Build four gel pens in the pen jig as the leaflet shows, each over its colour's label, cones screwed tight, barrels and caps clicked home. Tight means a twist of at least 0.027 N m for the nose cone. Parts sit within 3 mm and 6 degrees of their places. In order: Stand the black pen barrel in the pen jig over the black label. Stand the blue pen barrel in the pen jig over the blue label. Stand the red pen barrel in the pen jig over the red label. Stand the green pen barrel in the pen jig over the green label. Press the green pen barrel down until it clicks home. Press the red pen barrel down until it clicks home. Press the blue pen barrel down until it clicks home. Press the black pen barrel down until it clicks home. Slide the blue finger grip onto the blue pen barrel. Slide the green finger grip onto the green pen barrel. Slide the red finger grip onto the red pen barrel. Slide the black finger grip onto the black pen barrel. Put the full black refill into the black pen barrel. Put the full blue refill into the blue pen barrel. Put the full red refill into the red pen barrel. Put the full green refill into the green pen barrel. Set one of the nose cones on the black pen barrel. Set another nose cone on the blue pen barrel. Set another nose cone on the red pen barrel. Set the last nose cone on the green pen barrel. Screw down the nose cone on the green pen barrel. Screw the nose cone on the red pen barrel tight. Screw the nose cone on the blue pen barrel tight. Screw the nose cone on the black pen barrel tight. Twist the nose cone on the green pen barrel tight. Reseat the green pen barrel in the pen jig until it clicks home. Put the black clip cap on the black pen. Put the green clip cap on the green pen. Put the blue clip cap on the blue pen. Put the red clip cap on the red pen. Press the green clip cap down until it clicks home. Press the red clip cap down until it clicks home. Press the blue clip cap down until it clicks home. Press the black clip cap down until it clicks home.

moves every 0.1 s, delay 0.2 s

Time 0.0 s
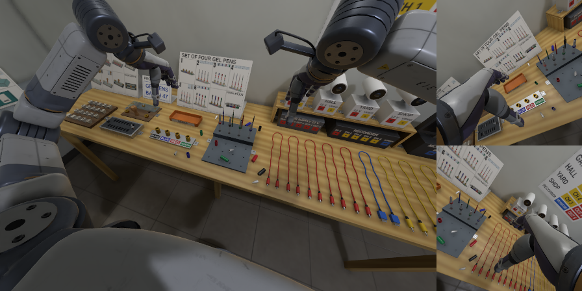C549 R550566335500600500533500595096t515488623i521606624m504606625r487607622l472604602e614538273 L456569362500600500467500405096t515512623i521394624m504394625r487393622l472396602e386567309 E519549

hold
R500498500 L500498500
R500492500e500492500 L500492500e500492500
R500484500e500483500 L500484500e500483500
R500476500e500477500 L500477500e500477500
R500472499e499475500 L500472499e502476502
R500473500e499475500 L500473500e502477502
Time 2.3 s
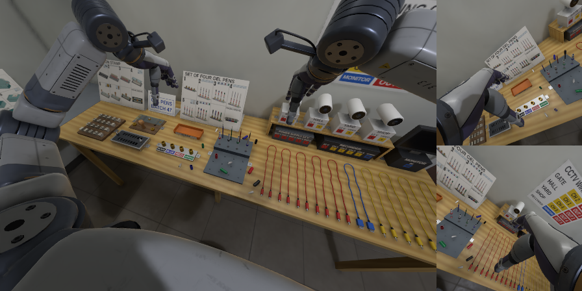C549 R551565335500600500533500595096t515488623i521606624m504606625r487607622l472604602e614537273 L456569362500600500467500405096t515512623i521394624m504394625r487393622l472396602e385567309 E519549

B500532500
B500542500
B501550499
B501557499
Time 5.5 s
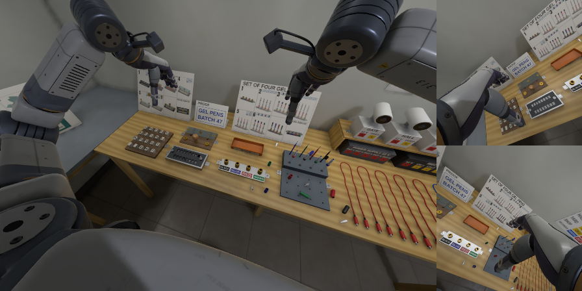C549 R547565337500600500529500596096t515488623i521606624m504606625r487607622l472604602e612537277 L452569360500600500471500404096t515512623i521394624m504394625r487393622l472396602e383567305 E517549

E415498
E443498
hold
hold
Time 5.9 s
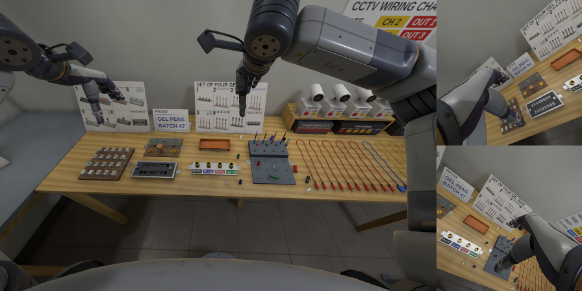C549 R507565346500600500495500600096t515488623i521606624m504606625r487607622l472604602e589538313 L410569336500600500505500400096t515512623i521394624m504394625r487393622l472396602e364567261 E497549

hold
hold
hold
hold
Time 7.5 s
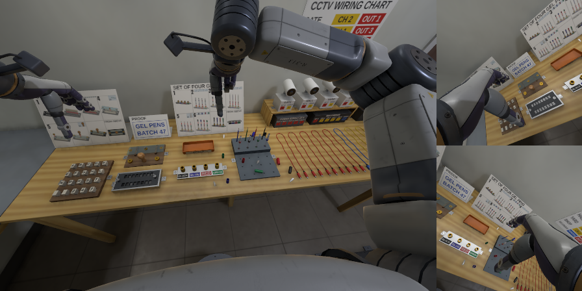C549 R499565347500600500488500599096t515488623i523606624m506606625r490540569l479538564e584538318 L403569330500600500512500401096t515512623i521394624m504394625r487393622l472396602e362567252 E493549

Rt500513500i501489500m500488500 L512538507503507486500t500487500i500511500m500512500r500512500l500506503
Rt500512500i501489500m500488500 L512540507504508484500t500488500i500511500m500512500r500512500l501510503
Rt500513500i500490500m500488500 L512540507505508483500t500488500i500511500m500512500r500512500l501511502
Rt500512500i500489500m501488500 L513541508505508482500t500488500i500511500m500512500r500512500l500513501
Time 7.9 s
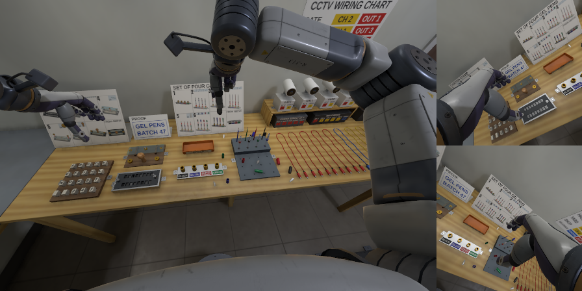C549 R499565347500600500488500599073t515503624i523589626m506592625r490540566l479539560e584538318 L407579332512599502506501400073t515497624i521410626m504408625r488408622l472405607e361570245 E493549

Rt500511500i500488500m501488500 L513540508506508482500t500489500i500512500m500512500r500512500l500512500
Rt500509500i500487500m500488500 L512541508506508482500t500491500i500512500m500512500r500512500l500512500
Rt500509500i500494500m500488500 L512540507507507483500t500491500i500506500m500505500r500505500l500510500
Rt500509500i500494500m500495500 L512541507507507483500t500497500i500505500m500505500r500505500l500505500
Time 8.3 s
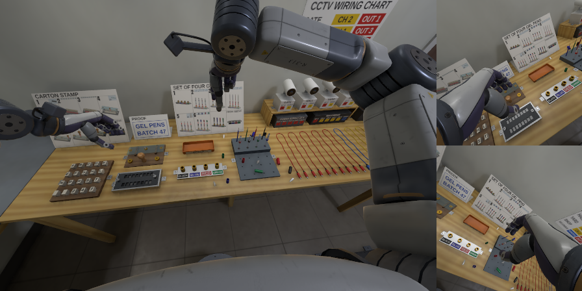C549 R499565347500600500488500599039t515519624i524572626m507574625r490540566l479539560e584538318 L414597335539592505494509401040t515481625i521427626m504426625r488426622l473423609e359572234 E493549

Rt500503500m500496500 L512541508508506483500t500496500m500504500l500503500
Ri500498500m500499500 L512542508508506483500t500497499i500503499m500502499r500503500l500501500
Rt500505499i499497499m500496499r500501499l500500499 L513542508508505485500t501488497i500507498m500503499
Rt500502500i500500499m500499500r500501500l500499500 L513541507507505487500t500499500i501500500m500501500e519547503
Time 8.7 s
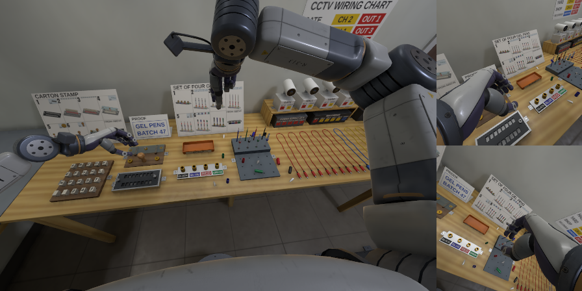C549 R499565347500600500488500599023t515528625i524565626m507566626r490540566l479539560e584538318 L419611338558581508488519403028t515475625i521433626m504432625r488432622l473430609e361579233 E493549

L512534506504503492500i500498501m500500501
Ri500501500 L509524505502501497500
L505513503
Rl500501500
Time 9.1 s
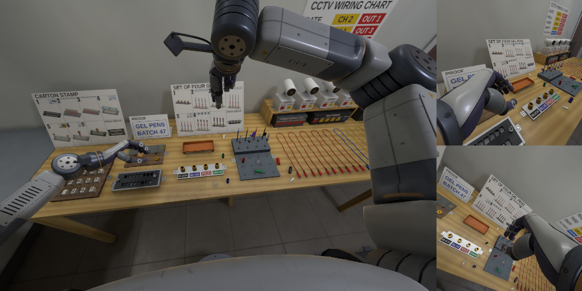C549 R500565347500600500488500599019t515529624i524564625m506564625r490541566l479539560e584538318 L425627341572568511486530406022t515471624i521435625m504434625r488433622l472431609e368596234 E493549

L500500500500500500500
hold
hold
hold
R499501499499500501500
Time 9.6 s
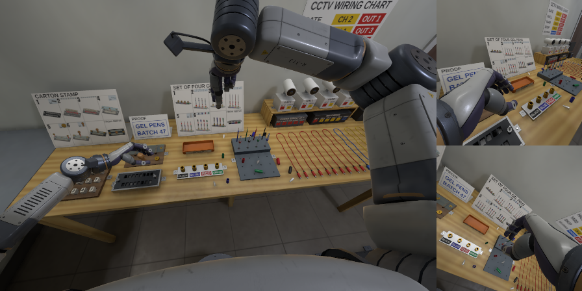C549 R499565347500600500488500599020t515529625i523564625m506564625r490541566l479539560e584538318 L426630342572568511486530406024t515473624i521434626m504434626r488433622l473431609e369599234 E493549

R496503497497500503500
R493505495494500505500e501501500
R491507493491500507500e502502500
R489508491489501509500e503504500
R486509489486501512500e503506500
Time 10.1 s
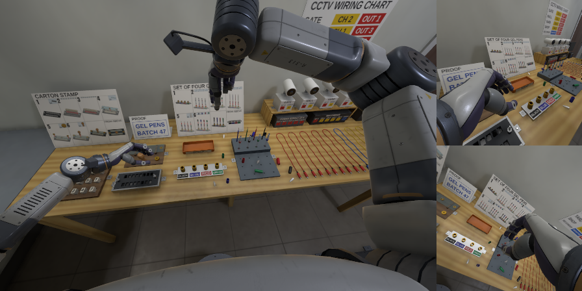C549 R498566345496600496488504599020t515529625i523564625m506564625r490541566l479539560e584538318 L426630342572568511486530406024t515473624i521434626m504434626r488433622l473431609e369599234 E493549

R483508486483502514500e504507500
R480506484480503517500e503510501 L500500500
R478503482478505518500e504511501
R477500482474506520500e505510500
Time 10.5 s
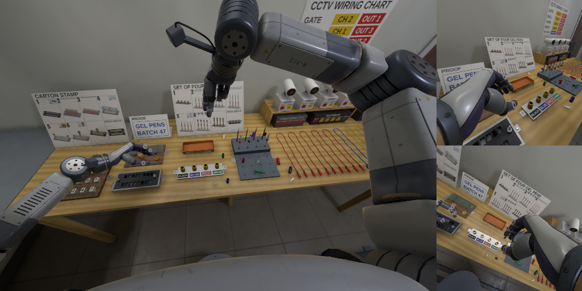C549 R492570340481595477488521597020t515529625i523564625m506564625r490541566l479539560e585540318 L426630342572568511486530406024t515473624i521434626m504434626r488433622l473431609e369599234 E493549

R476494482472508522500e504511500
R475487483468510524500e505514500
R475480487466512525500e507513499
R477474493463514525500e506513499
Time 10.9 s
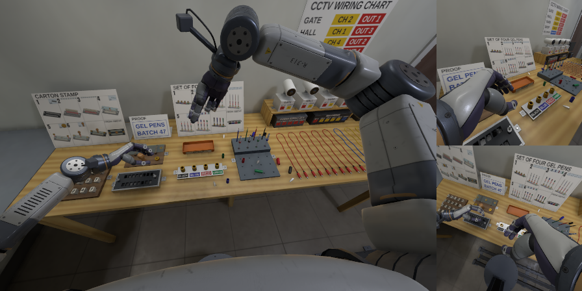C549 R479568331450568447485553583020t515529625i523564625m506564625r490541566l479539560e587546319 L426630342572568511486530406024t515473624i521434626m504434626r488433622l473431609e369599234 E493549

R480467501460516525500e506515499
R483462509457518526500e508517498
R488457518454519526500e507517498
R495456526451519526500e509518497 Le500500500
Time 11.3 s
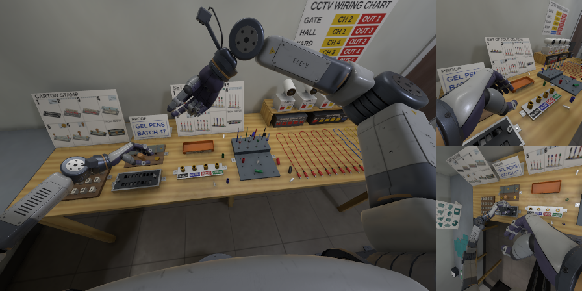C549 R470557328425522437477580556020t515529625i523564625m506564625r490541566l479539560e588550318 L426630342572568511486530406024t515473624i521434626m504434626r488433622l473431609e369599234 E493549

R502456533449519526500e510519496
R510459538447518526500e510521495
R517464541445517525500e513521493
R524474543444515524500e513521492
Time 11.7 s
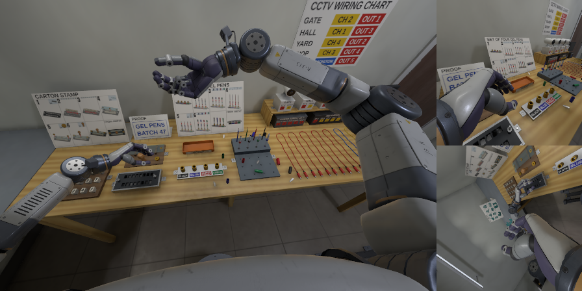C549 R467536338415458467454588506020t515529625i523564625m506564625r490541566l479539560e591556317 L426630342572568511486530406024t515473624i521434626m504434626r488433622l473431609e369599234 E493549

R529487547442514523500e514521491
R532499549441513522500e512521491
R533514549441512520500e513520490
R534527546441511519500
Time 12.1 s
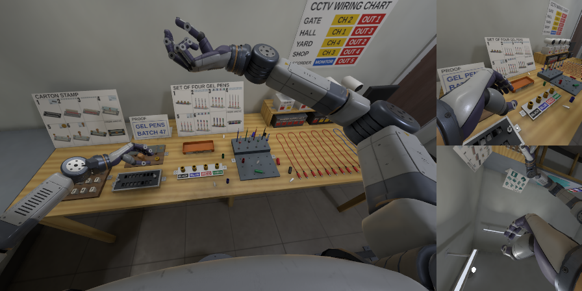C549 R476524358435431532425553461020t515529625i523564625m506564625r490541566l479539560e596564314 L426630342572568511486530406024t515473624i521434626m504434626r488433622l473431609e369599234 E493549

R535540543441512517500
R536551539441513516500
R540560539442516514500e509519489
R544564536447518511500e507519490
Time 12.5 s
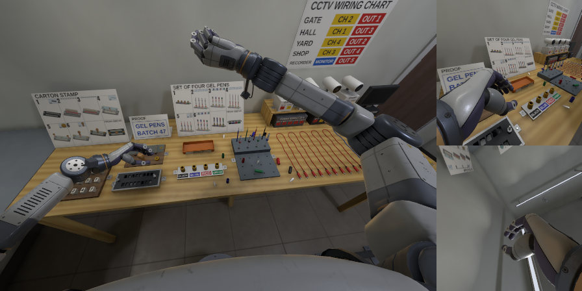C549 R493538382463477590410486459020t515529625i523564625m506564625r490541566l479539560e603572309 L426630342572568511486530406024t515473624i521434626m504434626r488433622l473431609e369599234 E493549

R546565531452519508500e504517492
R546563524457520505500e503515493
R544560515460519504500e502513494
R541556505463516503500e502512494
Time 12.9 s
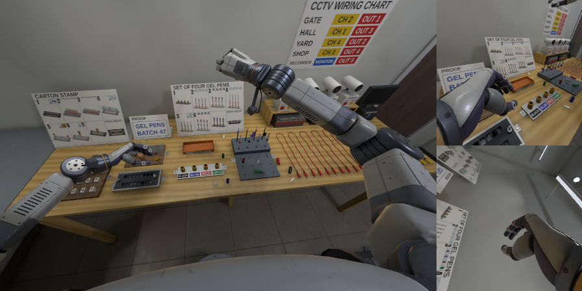C549 R509563394482535592409458498020t515529625i523564625m506564625r490541566l479539560e605578306 L426630342572568511486530406024t515473624i521434626m504434626r488433622l473431609e369599234 E493549

R538552498464515503500e502511494
R533547491467513502500e501510495
R529542486470511502500e501510495
R525536484473509502500e501508496
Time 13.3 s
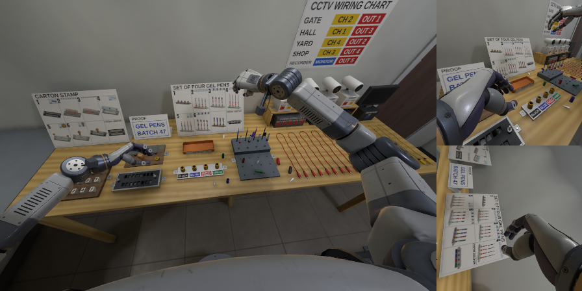C549 R529591396499581558418466546020t515529625i523564625m506564625r490541566l479539560e606584303 L426630342572568511486530406024t515473624i521434626m504434626r488433622l473431609e369599234 E493549

R521530483475508502500e501506496
R518525482478507501500e501505497
R515520483481505501500e501505497
R511516485484504501500e501504497
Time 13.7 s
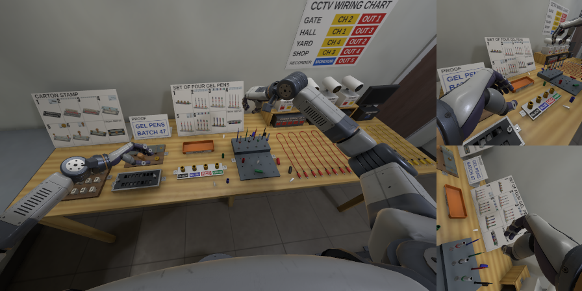C549 R539606388501597524426485565020t515529625i523564625m506564625r490541566l479539560e606587301 L426630342572568511486530406024t515473624i521434626m504434626r488433622l473431609e369599234 E493549

R508511488488503501500e500503498
R506508491491502500500
R504505494494501500500
R502502497
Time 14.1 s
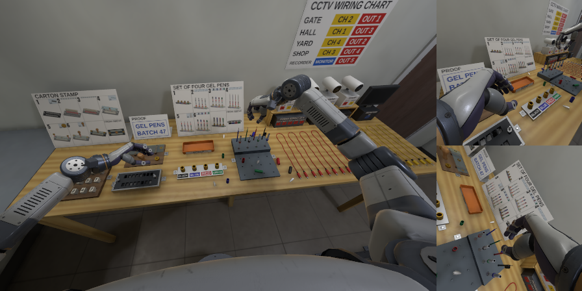C549 R543612381500600504429497571020t515529625i523564625m506564625r490541566l479539560e607589300 L426630342572568511486530406024t515473624i521434626m504434626r488433622l473431609e369599234 E493549

hold
hold
R500503500
R500515501
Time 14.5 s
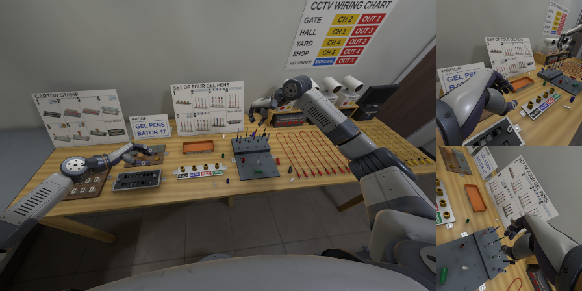C549 R544613380500600500430500571020t515529625i523564625m506564625r490541566l479539560e607588300 L426630342572568511486530406024t515473624i521434626m504434626r488433622l473431609e369599234 E493549

R500529501
R500539500
R500542500500501500500
R500534500
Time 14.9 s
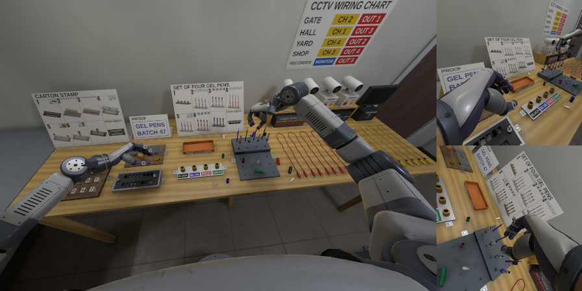C549 R544623380500600500430500571020t515529625i523564625m506564625r490541566l479539560e607592298 L426630342572568511486530406024t515473624i521434626m504434626r488433622l473431609e369599234 E493549

R499523500
R500510500
R500504500
hold
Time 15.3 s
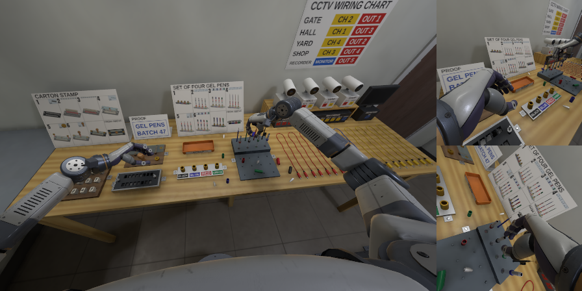C549 R544633380500600500430500572020t515529625i523564625m506564625r490541566l479539560e606596296 L426630342572568511486530406024t515473624i521434626m504434626r488433622l473431609e369599234 E493549

hold
hold
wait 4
R496504502
R492508504
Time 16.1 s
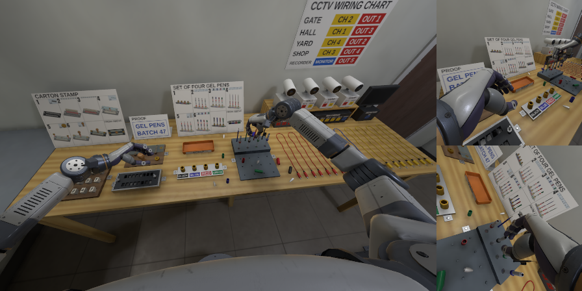C549 R544633380500600500430500572020t515529625i523564625m506564625r490541566l479539560e606596296 L426630342572568511486530406024t515473624i521434626m504434626r488433622l473431609e369599234 E493549

R493512503
R498514502
R500514500
R500510500500500501500
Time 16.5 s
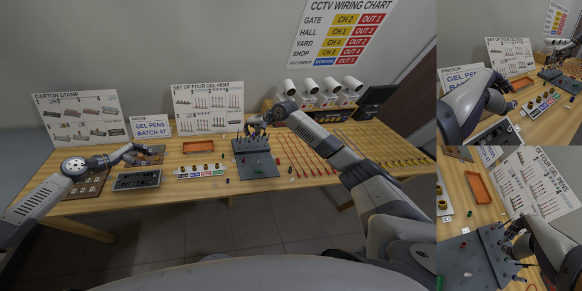C549 R542637381500600500430500572020t515529625i523564625m506564625r490541566l479539560e604598297 L426630342572568511486530406024t515473624i521434626m504434626r488433622l473431609e369599234 E493549

R500506500
hold
hold
hold
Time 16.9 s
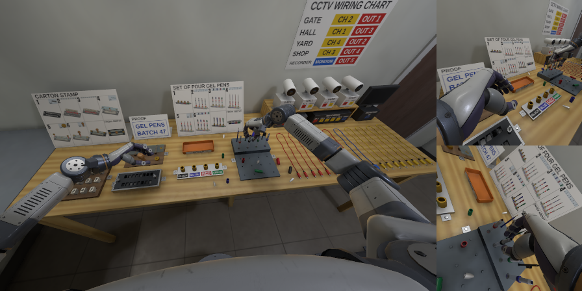C549 R542640381499600500430500572020t515529625i523564625m506564625r490541566l479539560e603599296 L426630342572568511486530406024t515473624i521434626m504434626r488433622l473431609e369599234 E493549

hold
hold
hold
hold
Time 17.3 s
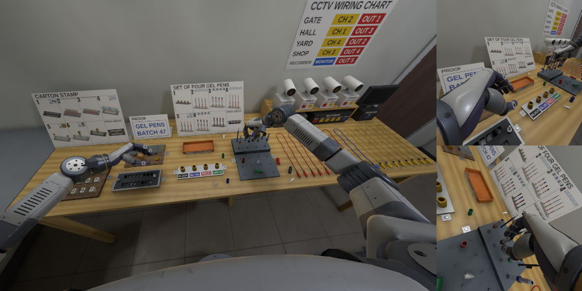C549 R542640381499600500430500572020t515529625i523564625m506564625r490541566l479539560e603599296 L426630342572568511486530406024t515473624i521434626m504434626r488433622l473431609e369599234 E493549

Rt500505500i500497501m500495500
Rt500506500
Ri500495500m500494500
Rt500505500i500493500m500494500
Rt500505500i500494500m500494500
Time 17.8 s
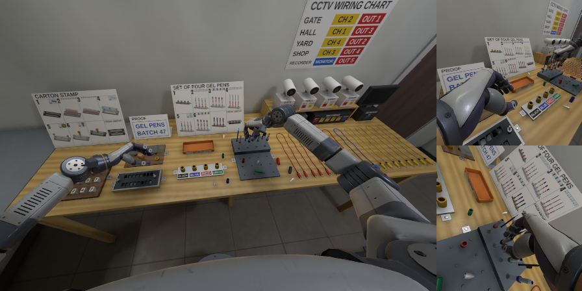C549 R542640381499600500430500572013t515533625i523562626m506560626r490541566l479539560e603599296 L426630342572568511486530406024t515473624i521434626m504434626r488433622l473431609e369599234 E493549

Rt500505500i500493500m500494500
Rt500501499i500497499m500499499
Rt501504498i499496498m500499498r500500499l500500499
Rt501505498r500500497l500500497
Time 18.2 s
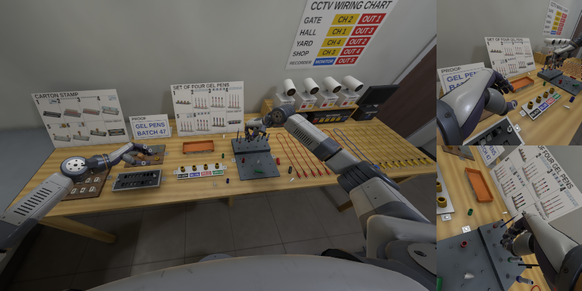C549 R542640381499600500430500572002t515537625i524556627m507553626r490541566l479539560e603599296 L426630342572568511486530406024t515473624i521434626m504434626r488433622l473431609e369599234 E493549

Rt501506499m500498500
Ri500497499r500500497l501500497
Rr500500497
R500492500i499496499
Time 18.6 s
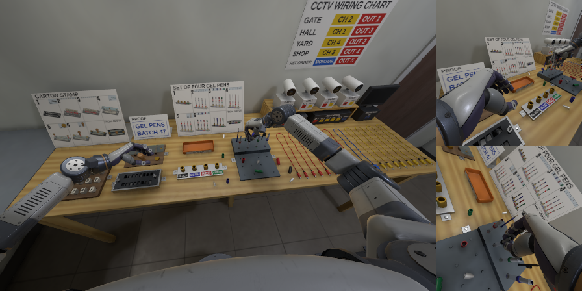C549 R542640381499600500430500572001t515538624i524555626m507553625r490541563l478539557e603599296 L426630342572568511486530406024t515473624i521434626m504434626r488433622l473431609e369599234 E493549

R499476501
R493462505
R482457512
R469460516499499500500
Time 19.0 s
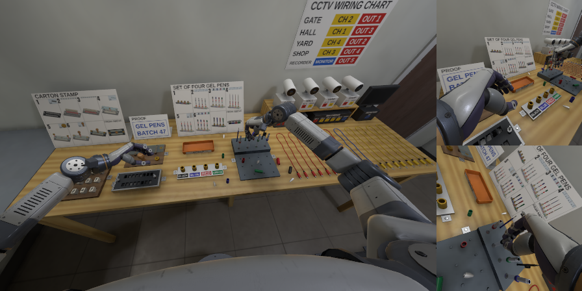C549 R542636381499600500430500572000t514539624i524555626m507552625r490541561l479539555e604598297 L426630342572568511486530406024t515473624i521434626m504434626r488433622l473431609e369599234 E493549

R459467514
R451476505500499499500
R448487492
R446494482501499500500t503504499r499501500l500501499
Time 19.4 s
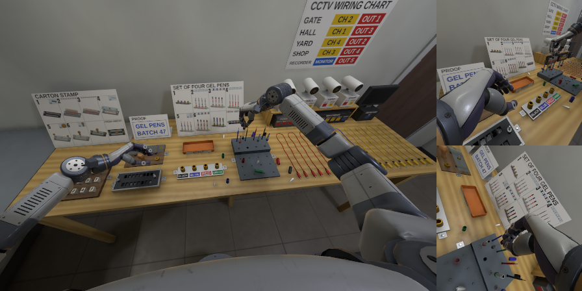C549 R528619387499600499430500571000t514539624i524555626m507552625r490541561l479539555e592592308 L426630342572568511486530406024t515473624i521434626m504434626r488433622l473431609e369599234 E493549

R446499479
R446500479e474503509
R446501479500499500500
R446500479
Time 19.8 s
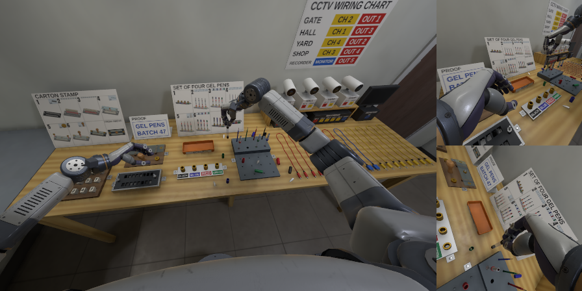C549 R506617380500600500429500571000t515539625i524555626m507551625r490541561l479540555e581593313 L426630342572568511486530406024t515473624i521434626m504434626r488433622l473431609e369599235 E493549

R445500478500499500500
R445499478501499500500
R446500478
R449504476500499500500
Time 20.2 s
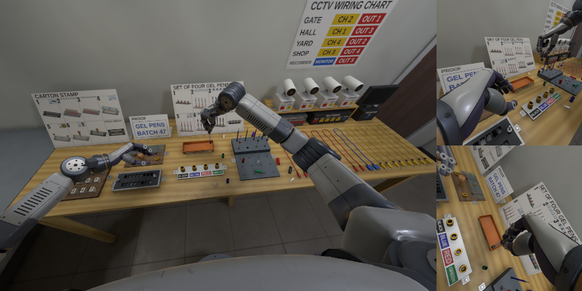C549 R487617373500600500428500570000t515539625i524555626m507551625r490541561l479540555e571594315 L426630342572568511486530406024t515473624i521434626m504434626r488433622l473431609e369599234 E493549

R452511471
R460519466
R470527463
R480528465e492517490
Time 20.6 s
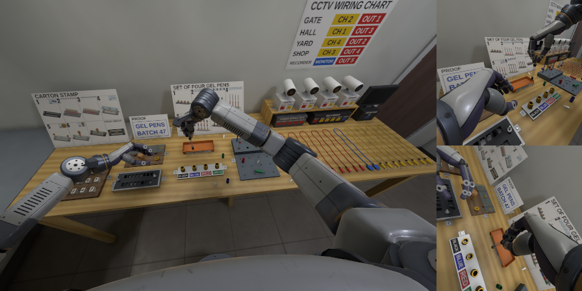C549 R466619363500600500428500569000t515539625i524555626m507551625r490541561l479540555e557596316 L426630342572568511486530406024t515473624i521434626m504434626r488433622l473431609e369599234 E493549

R487523473500499501500
R493514484
R496507492
R499502498
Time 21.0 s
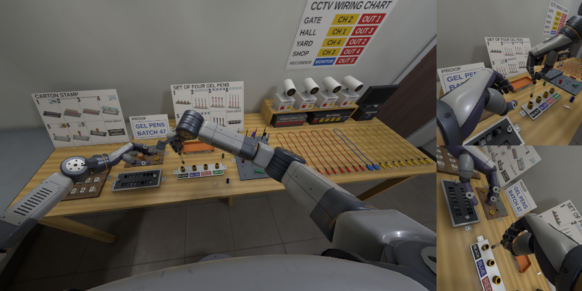C549 R456629349500600500427500569000t515539625i524555626m507551625r490541561l479540555e552602313 L426630342572568511486530406024t515473624i521434626m504434626r488433622l473431609e369599235 E493549

hold
hold
hold
hold
hold
